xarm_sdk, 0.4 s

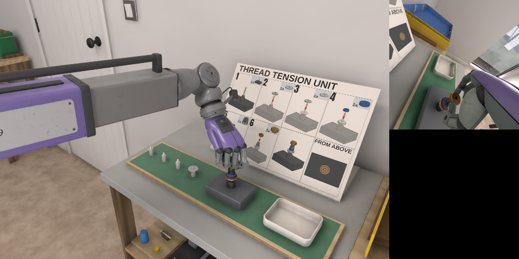R 691 -137 101, -1 1 -100, -21 -98 0, 4, tips 18 29 104, 18 64 105, 7 33 79, -8 30 73, -17 31 63. Base. Camera 239 -523 531, 58 66 -48, 74 -67 -3
arm.set_servo_cartesian([690.8, -136.5, 100.8, -179.7, 0.6, -12.2])
arm.set_gripper_position(39)
arm.move_thumb(18.1, 29.2, 103.6)
arm.move_index(18.1, 64.2, 104.6)
arm.move_middle(6.8, 32.8, 79.4)
arm.move_ring(-8.5, 29.6, 72.5)
arm.move_little(-16.5, 30.9, 63.0)
base.move(0.0, 0.0, 0.0)

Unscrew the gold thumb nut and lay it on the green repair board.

arm.set_servo_cartesian([691.7, -138.4, 101.2, -179.4, 0.1, 47.4])
arm.set_gripper_position(0)
arm.move_thumb(18.0, 34.2, 101.6)
arm.move_index(19.0, 57.9, 102.0)
arm.move_middle(6.8, 31.5, 73.1)
arm.move_ring(-8.3, 28.0, 66.5)
arm.move_little(-15.5, 30.4, 59.0)
base.move(0.2, 0.0, 0.0)
